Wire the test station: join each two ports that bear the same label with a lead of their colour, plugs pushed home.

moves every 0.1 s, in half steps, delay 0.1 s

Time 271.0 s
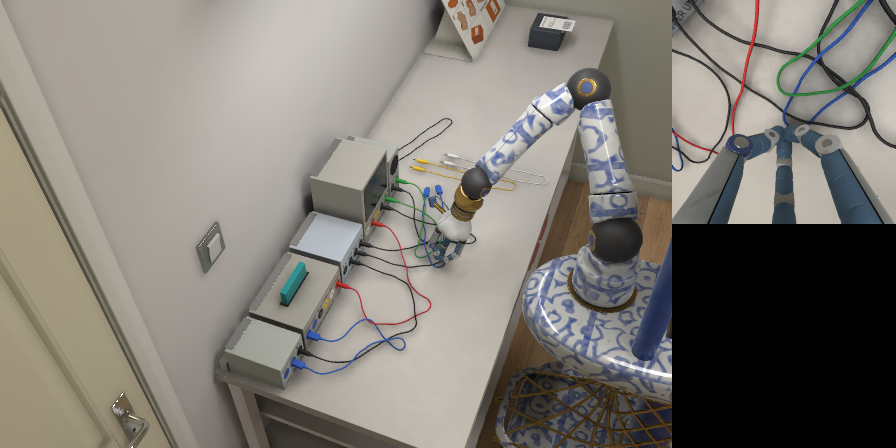C545 R535853569468594495594533512000t500494647i506505647m493504647e617743588

R496514498502500499500t500504497e487506503
R495528497e474510504
R495530497e473508502
R497524497501500502500e480504501
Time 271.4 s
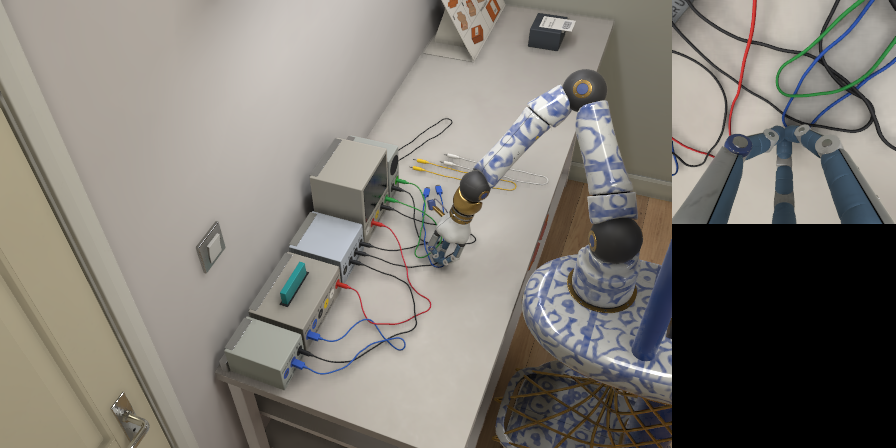C545 R535856569468595495594532513000t500493647i506505647m493504647e614744588

R499518498
R502514499
R501506492
R500502482t500509496i490495494m509495494
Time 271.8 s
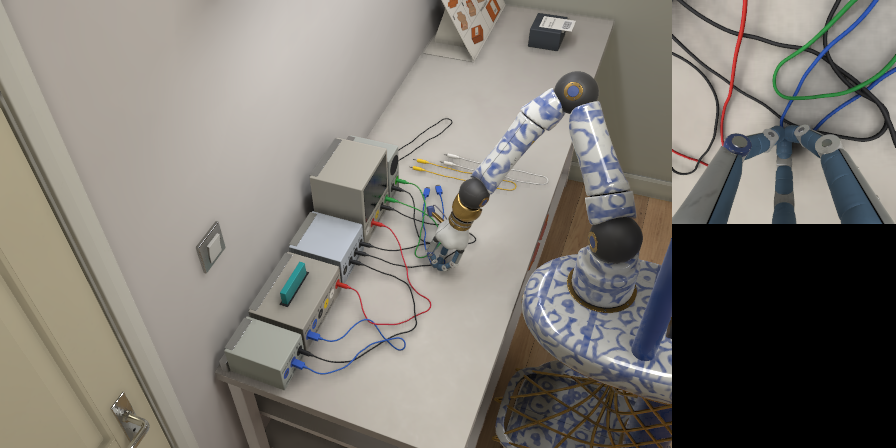C545 R534861569468595496594533513000t500493647i506504647m493504647e610745589

R499502472t500517491i481489486m519490487
R500500466t500524486i473485478m526485479
R500500460
R499500456t500522486i473484478
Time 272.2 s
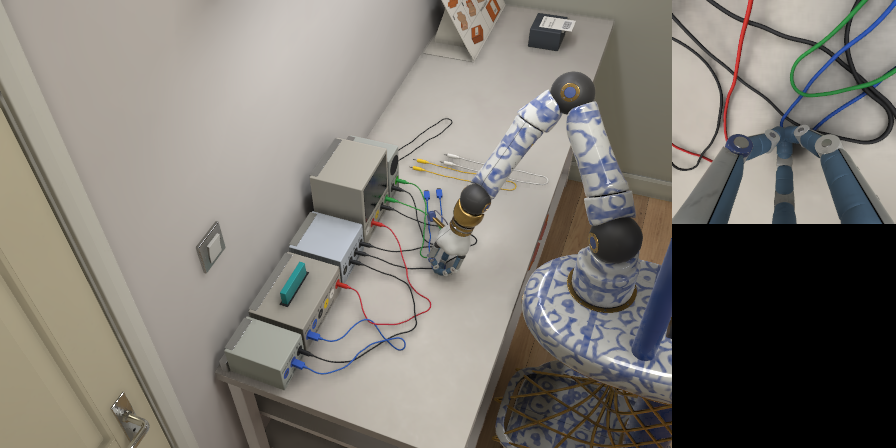C545 R534861563468595496594533513000t500495646i505504647m495504646e607743586

R499500456t500522486i473483478
R499500456
R501500457
R501500457
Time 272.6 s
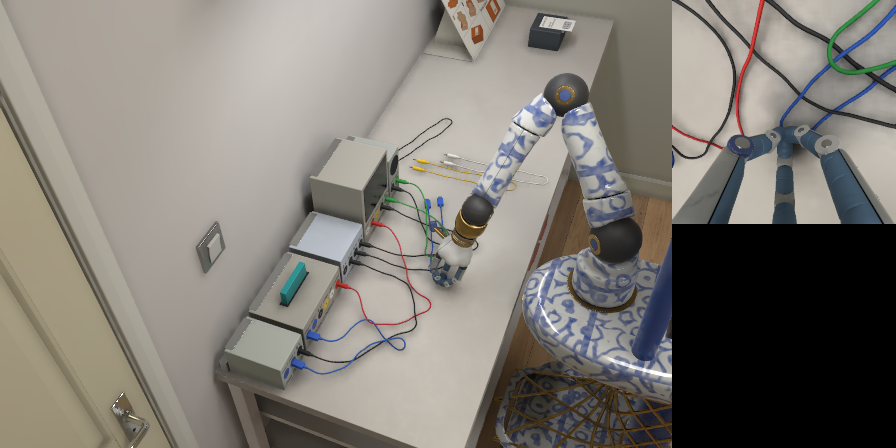C545 R534861554468595496594533513000t500496647i505504647m495504646e602740581

R501500457
R499500456500502500500e478504493
R501500455500508500500e477504491
R499500456498516501500
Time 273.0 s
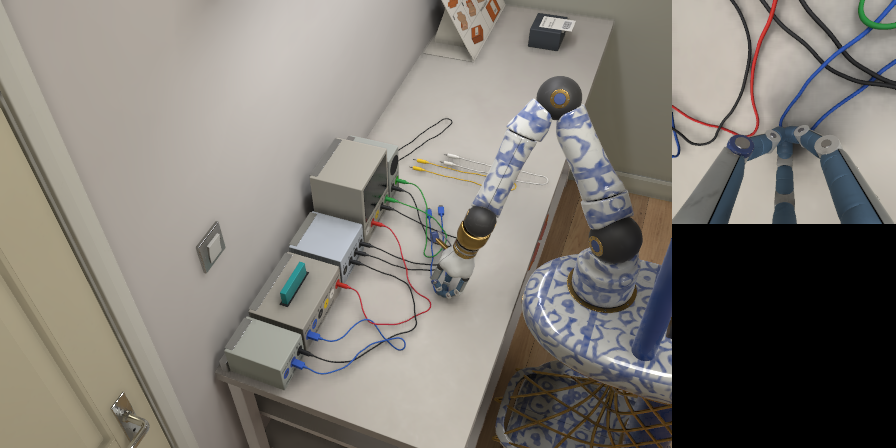C545 R534861545468595497594533512000t500496647i505504647m495504646e597740578

R499500456498522501500
R501500457500522500500
R502500456500522500500
R501500455498522501500
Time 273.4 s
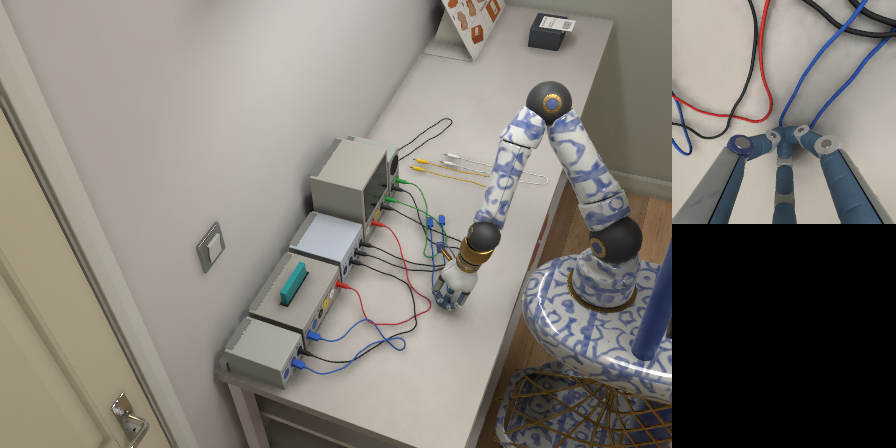C545 R534861535467594501594533499000t500496647i505504647m495504646e591740574

R499500456500522503500
R499500456501522502500
R499500456500522500500e459514477
R501500457500520500500m525484479
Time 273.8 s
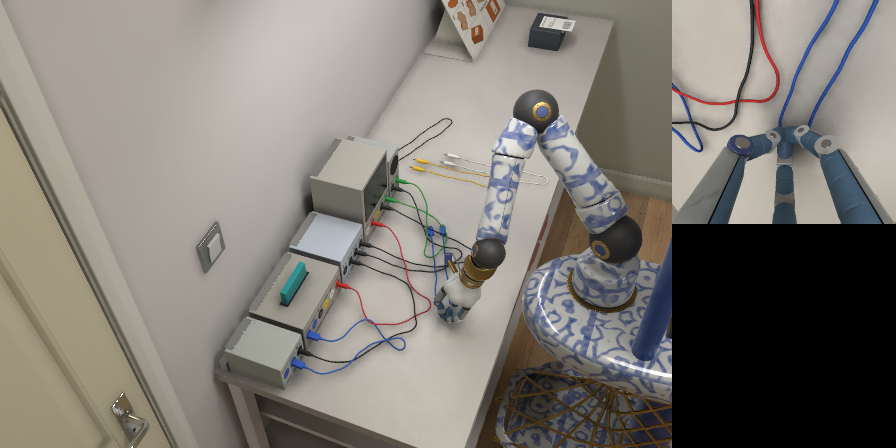C545 R534861526466594507592535483000t500496647i505504647m495504646e583742569

R501502457500520500500
R501502455498522501500
R501500455500522503500
R500500460501520502500
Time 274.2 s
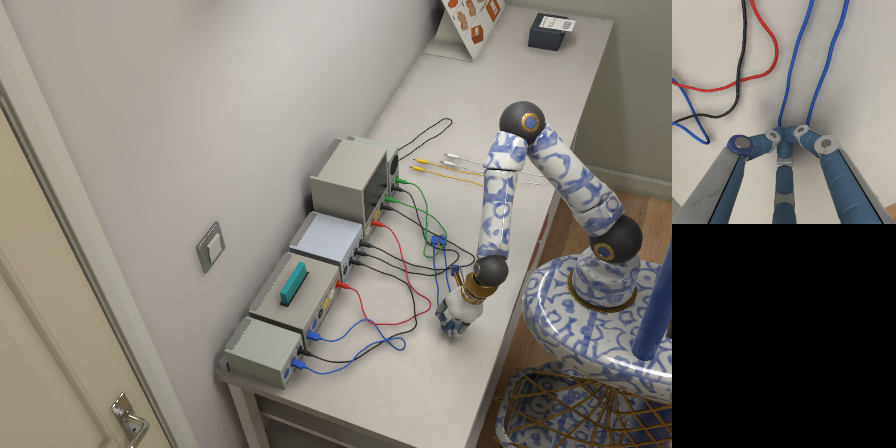C545 R534861516467594512588535469000t500495647i505504647m495504646e575744562

R499500474500512500500
hold
hold
hold
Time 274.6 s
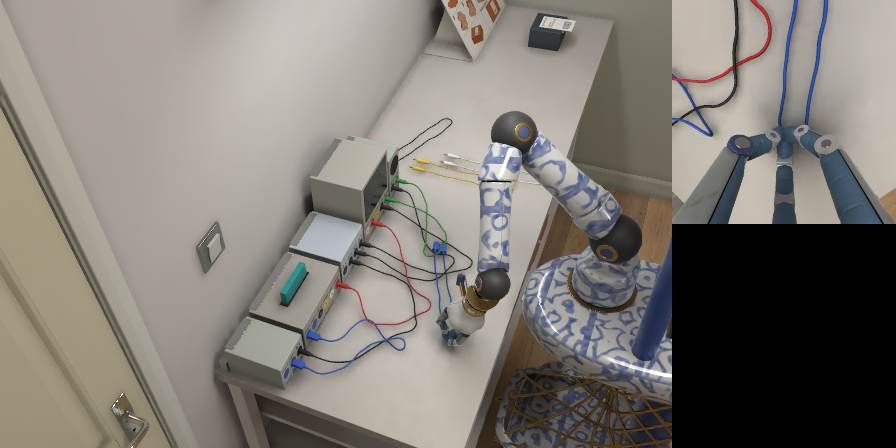C545 R534861511468593516585536460000t500495647i505504647m495504646e570745557

R500500487500506500500
R499500474500512500500
R499502464501518502500
R499500459501520502500e469518463
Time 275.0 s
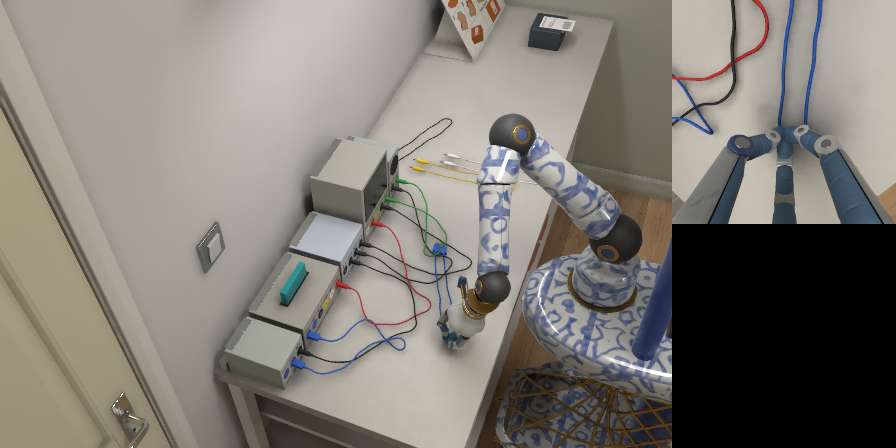C545 R534861508469593517583536457000t500495647i505504647m495504646e568746555

R501500455500522500500
R499502453500522500500
R498500454501522502500
R497500453500522503500
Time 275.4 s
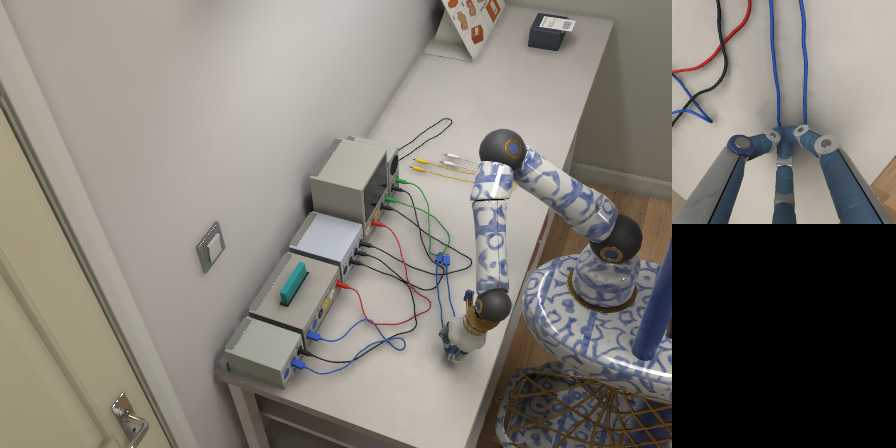C545 R534861499471593523574537444000t500495647i505504647m495504646e562750546

R495500454498522501500
R495500457500522500500
R495500457501522502500
R495500454501522502500e482524457
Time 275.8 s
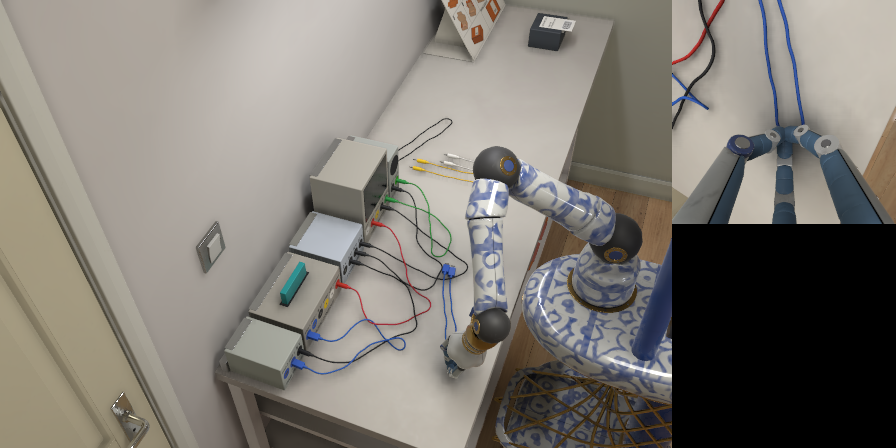C545 R533861490475593528564538433000t500495647i505504647m495504646e558753536

R494502456501522502500e482526460
R492500457500522500500
R491500455500522500500
R491500455501522502500
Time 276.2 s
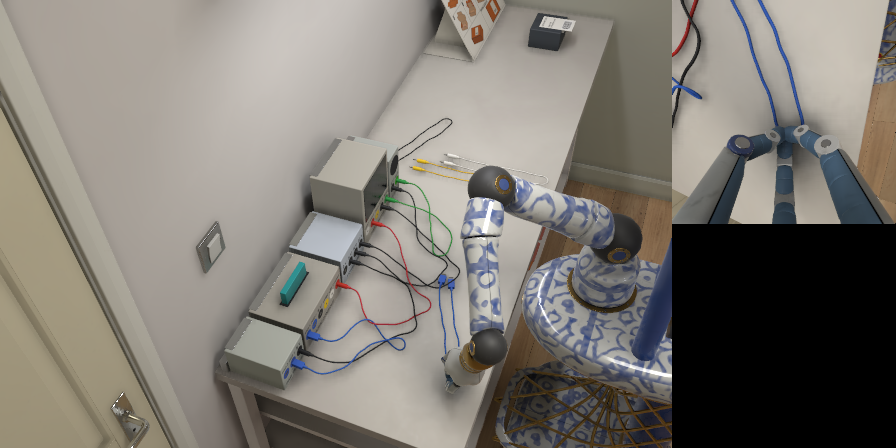C545 R532861480479592533551539423000t500495647i505504647m495504646e554758527

R491500455501522502500
R489500457501522502500
R488502458501522502500
R489500457500522500500
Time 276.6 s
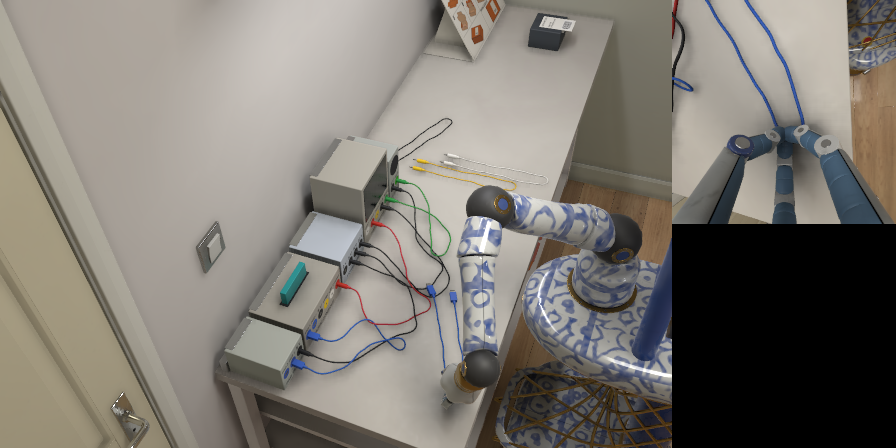C545 R529861471485592537537540416000t500495647i505504647m495504646e552763517

R489500457500520500500
R488500458500514503500
R488500458498508501500
R488500458e497528466
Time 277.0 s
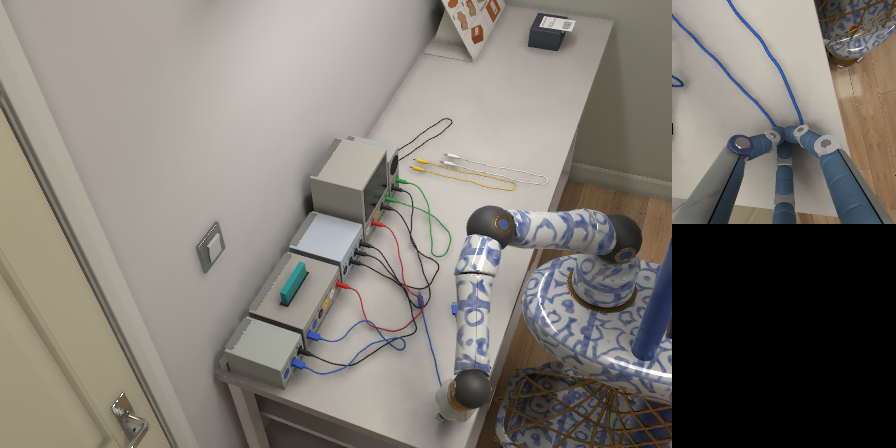C545 R527861461490591540525541412000t500495647i505504647m495504646e552768507

R489500462500500500500
R491500468
R494500484
R498500494
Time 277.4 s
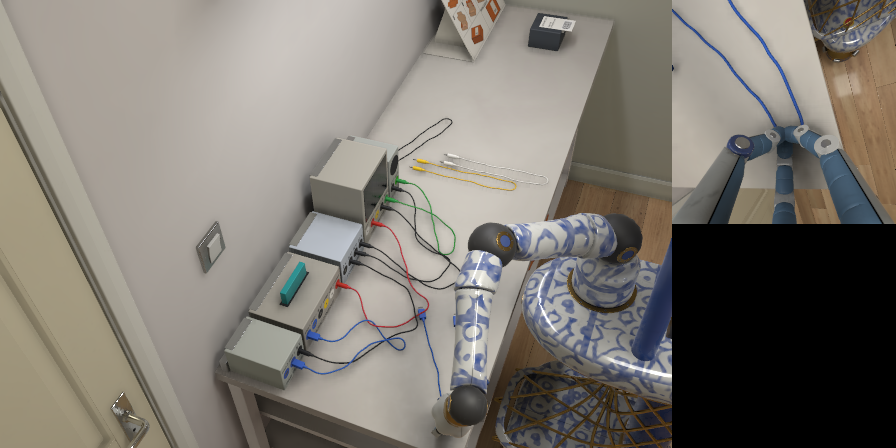C545 R525861453491591540523541412000t500495647i505504647m495504646e552773501

hold
hold
hold
hold
R502500490
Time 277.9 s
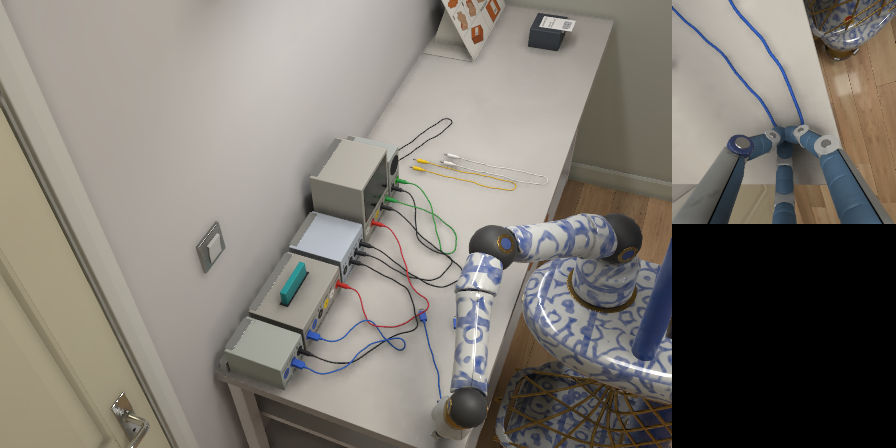C545 R524861452490591539524540412000t500495647i505504647m495504646e552773500

R505500478
R507502468
R508502467
R508500467
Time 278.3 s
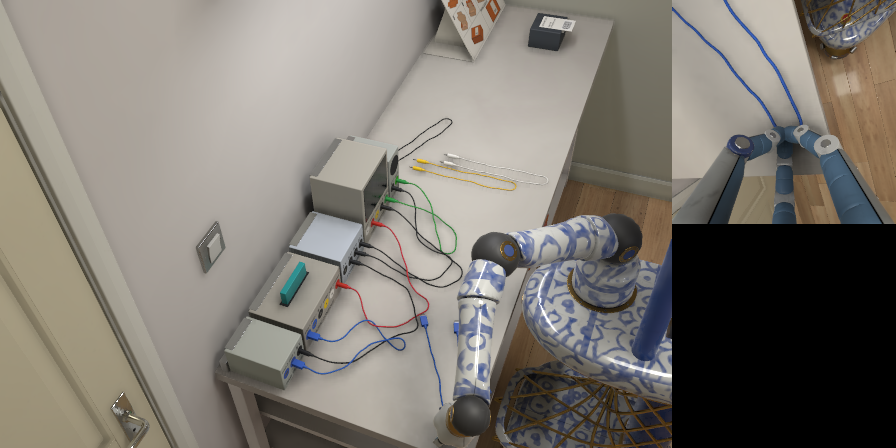C545 R525861447490591539524540412000t500495647i505503647m495504646e553775496

R506498474
R503486485
R500472497
R499456511
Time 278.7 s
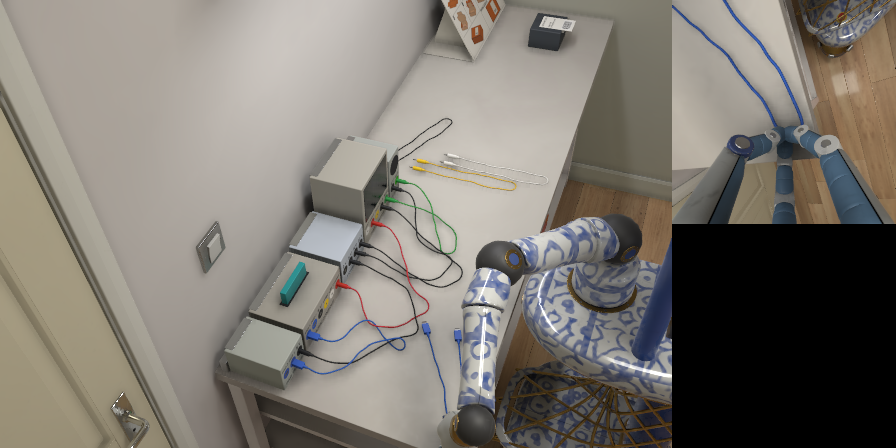C545 R526859443490591539524540412000t500495647i505504647m495504646e554776492

R497450521
R499466517
hold
hold
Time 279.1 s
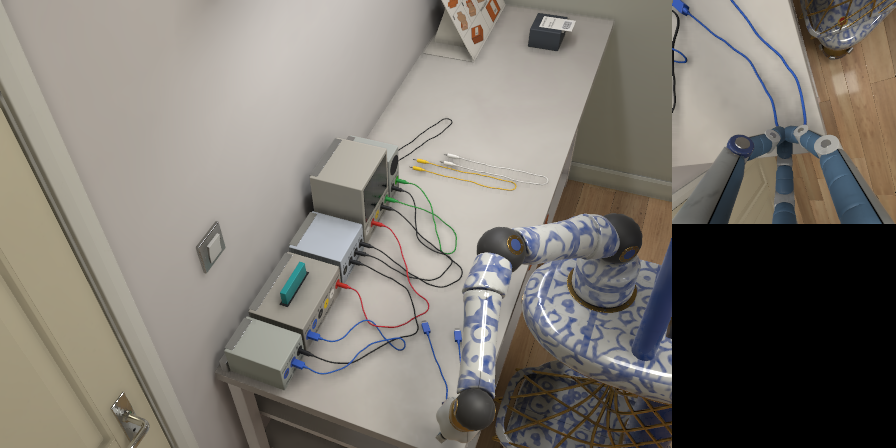C545 R526851446490592539524540411000t500495647i505504647m495504646e555770495

hold
R499482517m525485480
R497464539503500500500t500513491i482489486m516489487
R496458566507502502500t500496497i500499495m500499496
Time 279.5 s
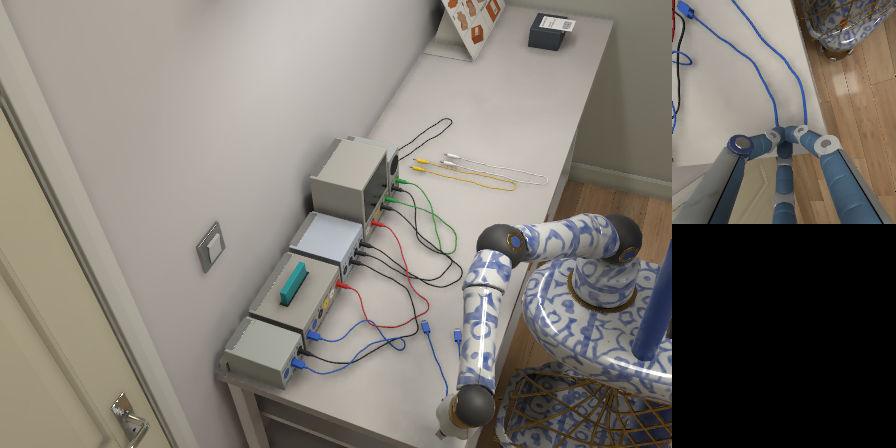C545 R526848448490591539524541412000t500495647i505504647m495504646e555769497

R495460583508504503500t500484499i513506499m487506500e499458561
R495468596510506502500t500484500i515508500m485508501e500460568
R495478602511506501500t500488502e506462566
R495488602511504501500i506504501m494503501e508468562
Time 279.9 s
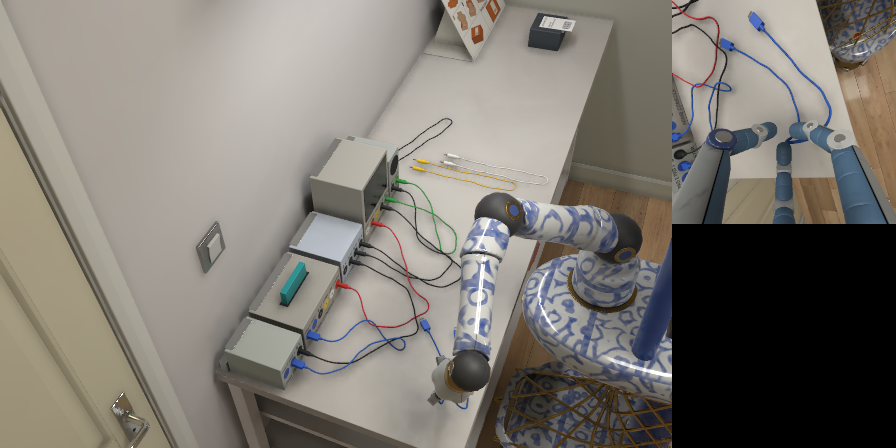C545 R525841467490589545520546414022t500480646i516509646m484509646e555759509

R493500603511504501500e508474559
R493512603513506502500e507482554
R493524600513506502500e503490550
R494530592510504502500
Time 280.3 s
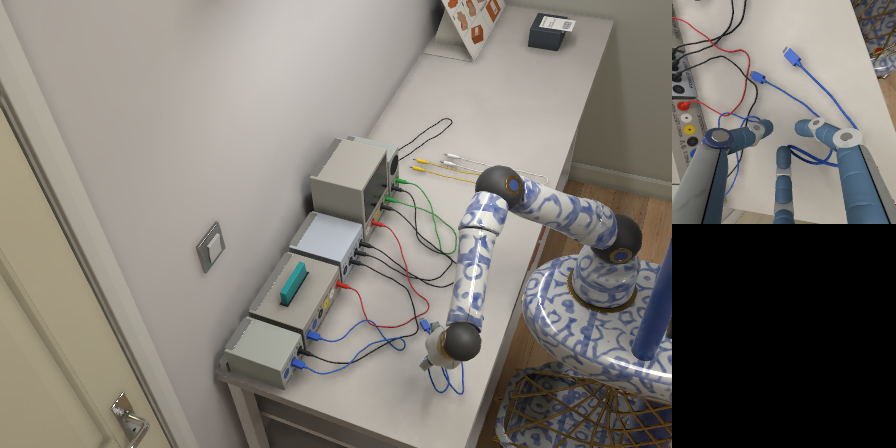C545 R524842489490585552516553417029t500477647i520511646m480511646e557753523

R495534583508504501500
R495534565508504501500
R495530544
R498518523
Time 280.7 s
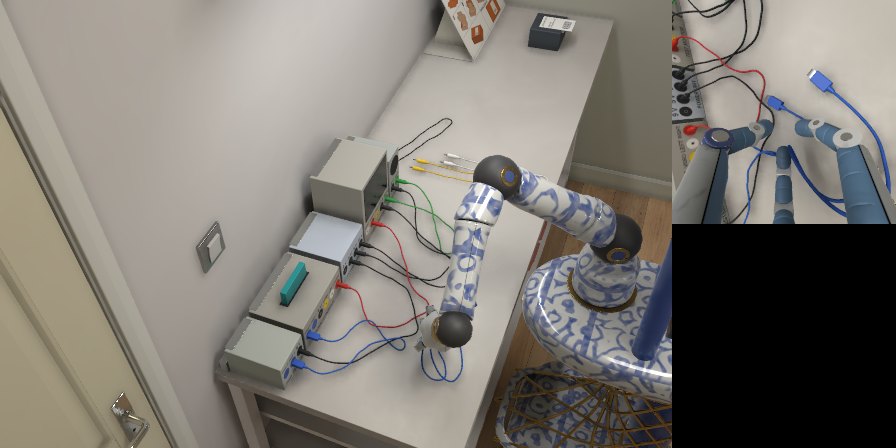C545 R523849506491581558514559420029t500477647i520511646m480511646e557753531

hold
hold
hold
hold
R500510518507490502500
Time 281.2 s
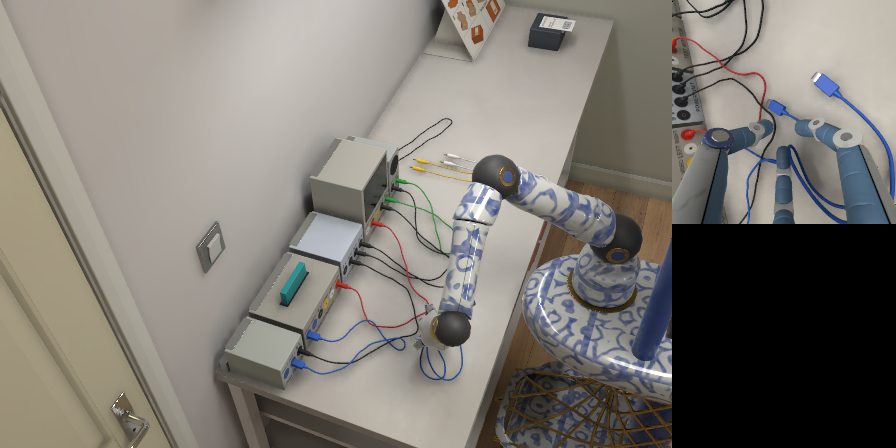C545 R523850508491581558514559420029t500477647i520511646m480511646e557754532

R499524535514482504500
R500530540517480504500
R499530535515482505500e492514499
R496526527511486504500
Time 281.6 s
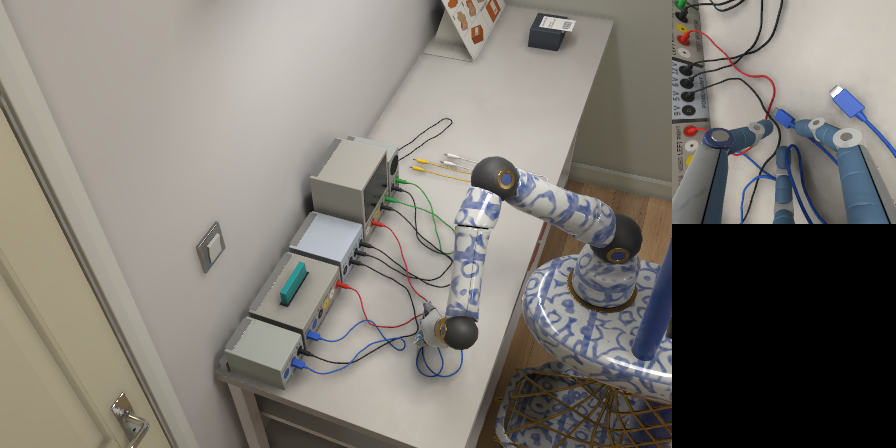C545 R522855515481575564521566428029t500477647i520511646m480511646e556754531

R498522520
R497516515501498502500
R496510517
R496504511
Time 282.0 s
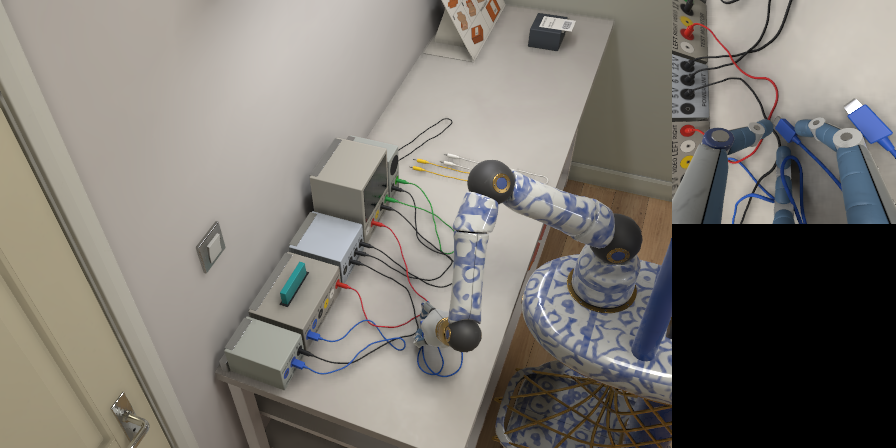C545 R521860519477572566524569432029t500477647i519511646m480511646e555757532

Rm500501501
Ri500501501
Rm500501501
Rt500504500i499500501m502500501
R498502501t500506500i494497501m507497501
Rt500506499i492496500m505498500
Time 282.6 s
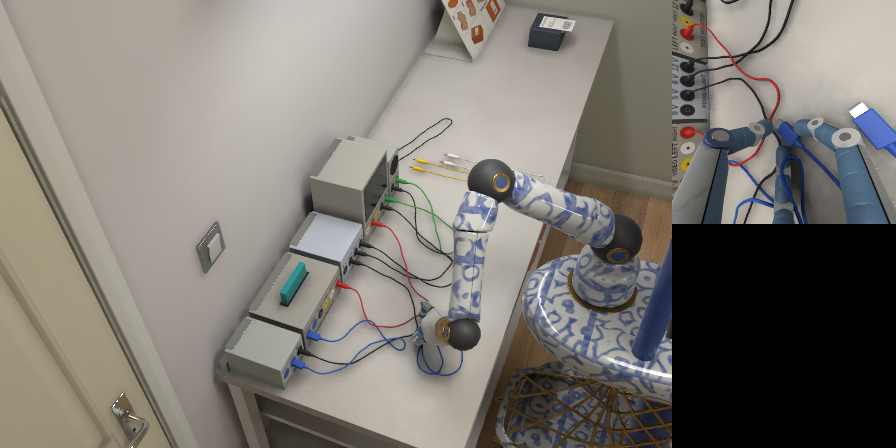C545 R521860520477572565524569432027t500478647i519510646m481510646e555757533

Rt500506500i495498500m505498500
Rt500502499i498500499m503499499
Rt500504498i493498497m508497497
Rt500507496i488495494m513494494
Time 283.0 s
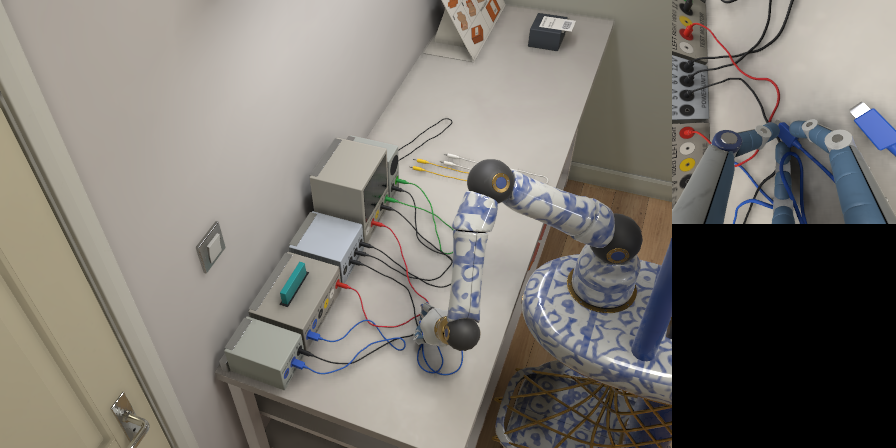C545 R521860520477572565524569432016t500485647i515507647m485507647e555757533

R500500500t500509496i485493493m515493492
hold
Rt500503499
hold
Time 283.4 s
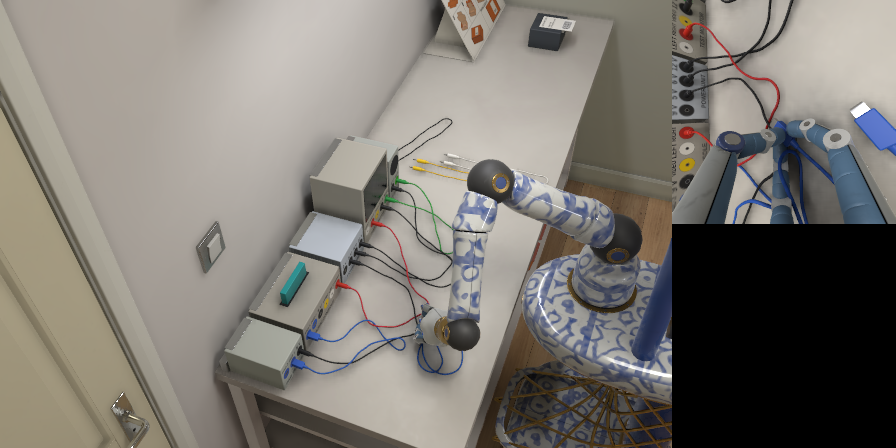C545 R521860520477572565524569432007t500494642i514504646m486503646e555757533

hold
Rt500501500m515497494
hold
hold
Rm515497493
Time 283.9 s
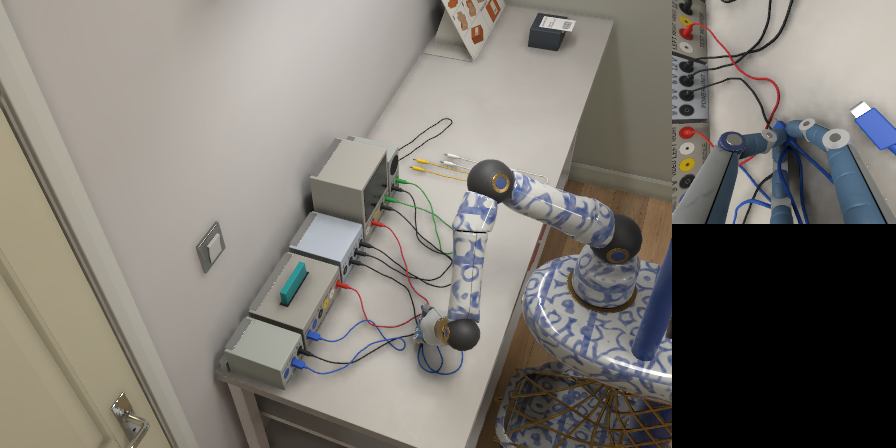C545 R521860520477572565524569432007t500494643i514503646m486502646e555757533

Rt500502499i485496493
R500496500
R500492500
R500486500
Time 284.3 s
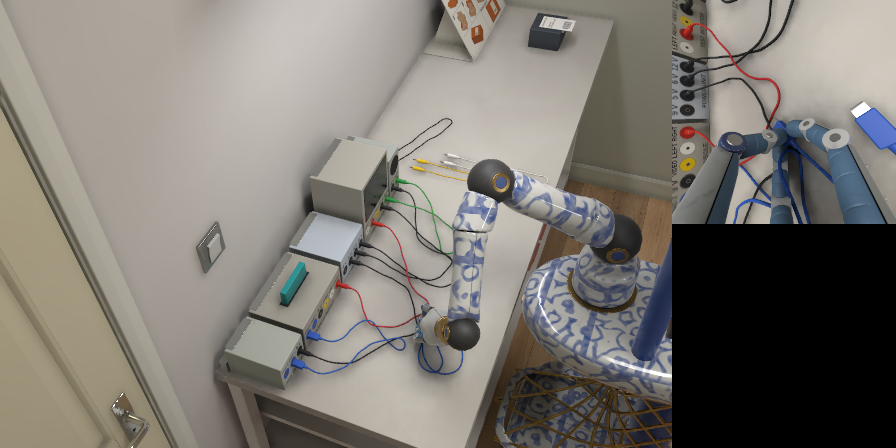C545 R521860520477572565524569432006t500495642i514503646m486502646e555757533

R501480502
R501472502
R500466500
R500476500
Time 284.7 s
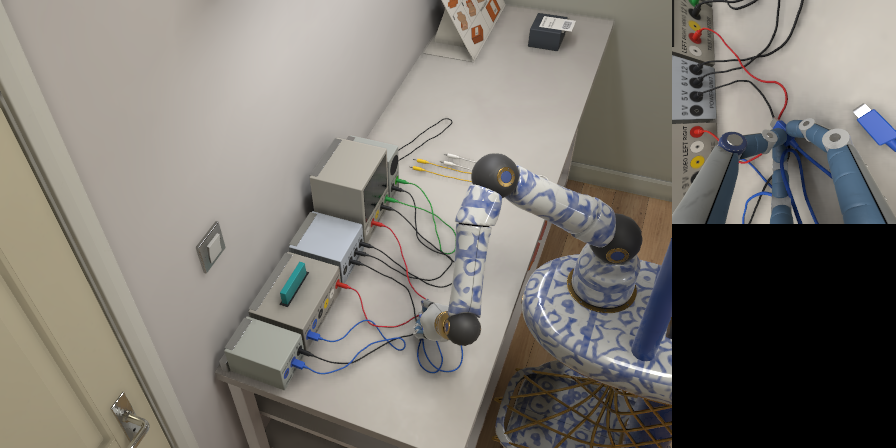C545 R521855520477572565524569432006t500495642i514503646m486502646e557754533

hold
R500500500502500499500
hold
hold
